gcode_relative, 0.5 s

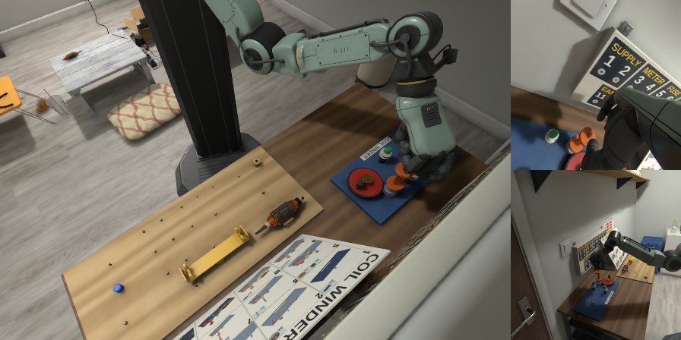R 644 421 155, 0 0 -100, 100 7 0, 25, tips 22 26 129, 23 87 131, 8 53 89, -13 48 79. Base. Camera 902 35 673, -54 9 -84, 23 97 -5

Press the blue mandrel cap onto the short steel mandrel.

G91 G1 X0.0 Y0.0 Z0.0 A0.0 B0.0 C0.0 S98.1
M100 (thumb) 0.5 -34.7 19.4
M100 (index) 4.9 36.4 18.5
M100 (middle) -0.3 56.8 59.1
